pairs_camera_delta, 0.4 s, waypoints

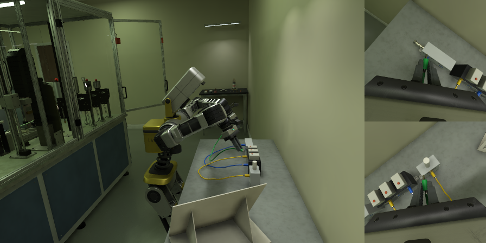R 315 147 1295, 50 86 -5, -56 28 -78, 12. L 394 37 1673, 57 76 30, 20 23 -95, 12. Base. Camera 704, -7 -96 -27

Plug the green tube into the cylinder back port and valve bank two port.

R: position x=+14 y=+65 z=+153 rotation rx=-5.3 ry=-18.3 rz=-12.0 grip=-12 | L: position x=-26 y=+121 z=-38 rotation rx=+2.3 ry=+21.8 rz=-1.7 grip=-12 | base forward=+0 left=+0 turn_left=+0.0
